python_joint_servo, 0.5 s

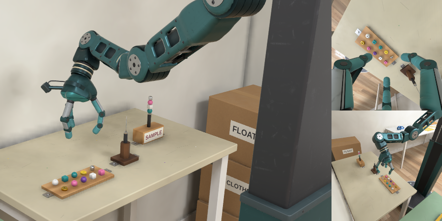R joints 9 45 50 38 -110 73, 583 -17 153, 0 -1 -100, 29 -96 1, 77, tips 0 -47 153, 40 23 153, -41 23 153. Torso joints 776. Base. Camera -578 921 740, 63 -71 -33, -73 -68 7
arm.servo_j([0.156, 0.791, 0.869, 0.657, -1.928, 1.276])
arm.gripper.move(0.077)
arm.move_thumb(0.000, -0.047, 0.153)
arm.move_index(0.040, 0.023, 0.153)
arm.move_middle(-0.041, 0.023, 0.153)
torso.move(0.776)
base.move(0.000, 0.000, 0.000)

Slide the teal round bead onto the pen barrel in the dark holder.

arm.servo_j([0.114, 0.668, 1.003, 0.684, -1.851, 1.394])
arm.gripper.move(0.078)
arm.move_thumb(0.000, -0.047, 0.152)
arm.move_index(0.041, 0.023, 0.153)
arm.move_middle(-0.041, 0.024, 0.153)
